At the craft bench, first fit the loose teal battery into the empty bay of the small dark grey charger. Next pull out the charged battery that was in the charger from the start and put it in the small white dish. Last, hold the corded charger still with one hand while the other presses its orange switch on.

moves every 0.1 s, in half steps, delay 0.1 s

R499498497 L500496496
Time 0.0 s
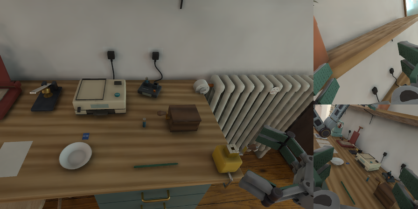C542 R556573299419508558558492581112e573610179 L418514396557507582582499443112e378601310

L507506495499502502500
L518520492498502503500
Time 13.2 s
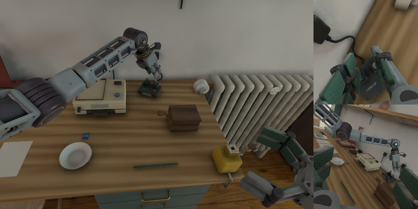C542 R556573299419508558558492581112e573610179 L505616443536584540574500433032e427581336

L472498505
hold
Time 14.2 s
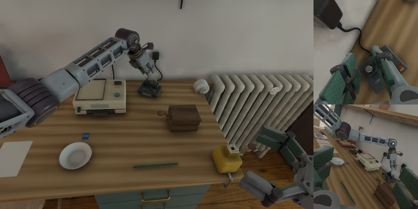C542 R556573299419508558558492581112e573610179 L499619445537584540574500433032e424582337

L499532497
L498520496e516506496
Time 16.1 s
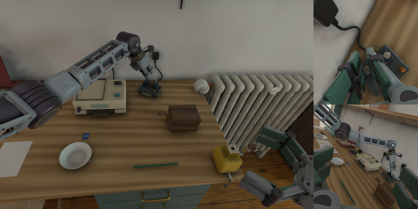C542 R556573299419508558558492581112e573610179 L499619445537584540574500433013e424582336

L476418449499504502500
L462444430499510502500e444524489
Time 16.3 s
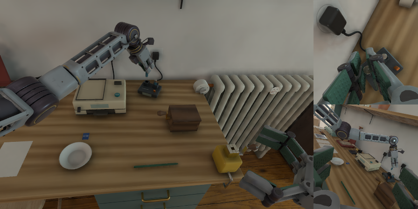C542 R556573299419508558558492581112e573610179 L498610443537584540574500433013e421581337

L456470420498516499500e434534478
L452488410498520499500e424534472
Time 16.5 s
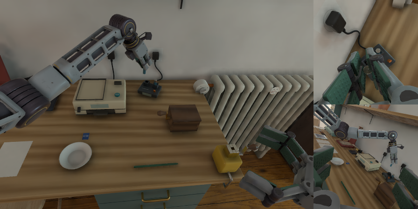C542 R556573299419508558558492581112e573610179 L494603435537584540572501431013e414584336

L451496405497522501500e418528469
L450500402497524501500e418522467
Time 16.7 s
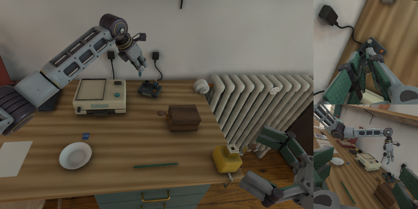C542 R556573299419508558558492581112e573610179 L490601426541583537567500426013e405588332

L450500402497526501500e420518463
L448498401497528501500e422512460
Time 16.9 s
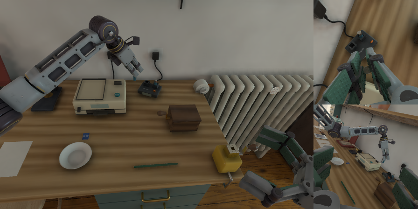C542 R556573299419508558558492581112e573610179 L484602416543584534561501421013e395591328

L448500401497528501500e424508459
L450500402497528501500e435512453
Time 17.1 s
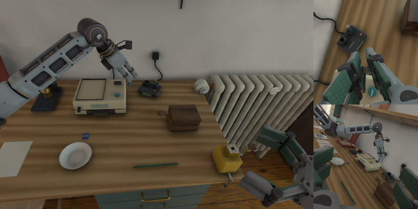C542 R556573299419508558558492581112e573610179 L479601406546584529553501415013e386592323

L451500405499528502500e447516451
L452498406499528502500e448514450
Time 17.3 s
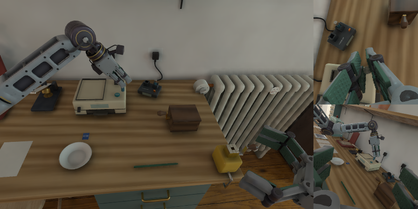C542 R556573299419508558558492581112e573610179 L474602395549584524544500410013e378593318

L452500406497528501500e448510450
L451500405497528501500e453510445
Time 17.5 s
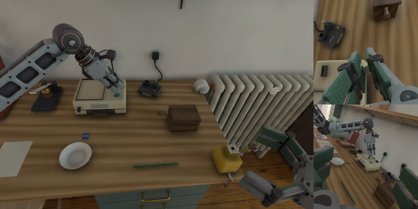C542 R556573299419508558558492581112e573610179 L469601386551584520535501406013e372595312

L449498404497528501500e459512439
L450498402499528502500e463514435
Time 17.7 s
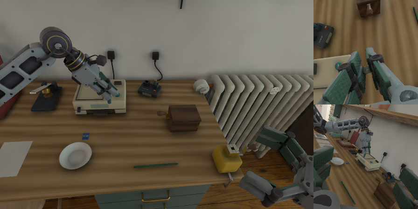C542 R556573299419508558558492581112e573610179 L464602376553584514526501403013e367596305

L450500402499526502500e468516431
L452510403497526501500e473520427
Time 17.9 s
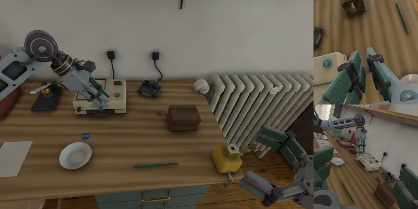C542 R556573299419508558558492581112e573610179 L458601365554584509516501401013e363598297

L452522406497526501500
L455542414497524501500
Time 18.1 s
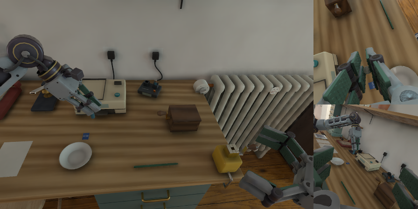C542 R556573299419508558558492581112e573610179 L453602355554584504507501400013e360600289

L460560424499522502500
L469572441500520500500
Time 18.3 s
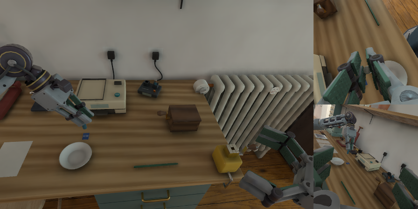C542 R556573299419508558558492581112e573610180 L448607346554584499498500400013e357602279

L476576457500514500500
L483568469498508499500
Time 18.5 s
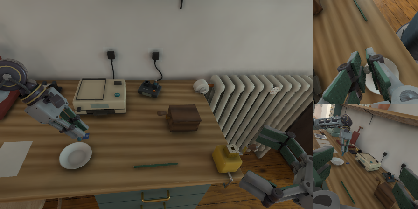C542 R556573299419508558558492581112e573610180 L445614339554584495490501400013e356603269

L490552478
L494530487
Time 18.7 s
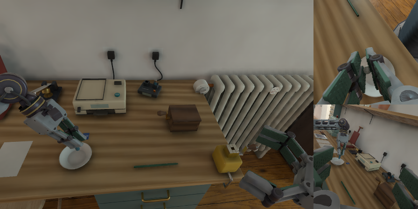C542 R556573299419508558558492581112e573610180 L443622336554584493487500401013e355603262

L495510493
hold
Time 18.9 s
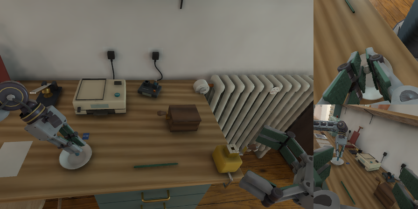C542 R556573299419508558558492581112e573610180 L443626334554584493487500401013e355603259

hold
hold
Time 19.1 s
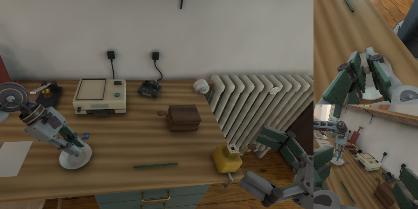C542 R556573299419508558558492581112e573610180 L442627334554584493487500401013e355603259

L501498498
hold
L499502497
L499506497
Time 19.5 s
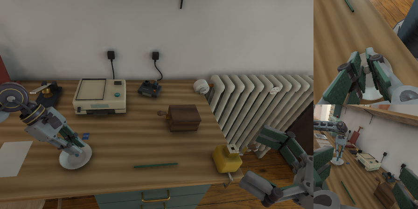C542 R556573299419508558558492581112e573610180 L443627334554584493487500401013e355603259

L499510497e505504499
L498510499e508504502
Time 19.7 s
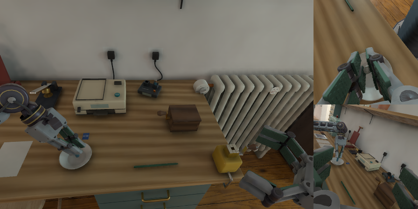C542 R556573299419508558558492581112e573610180 L443628334554584493487500401013e355603259

L500508500e503504502
L501508498e502502501
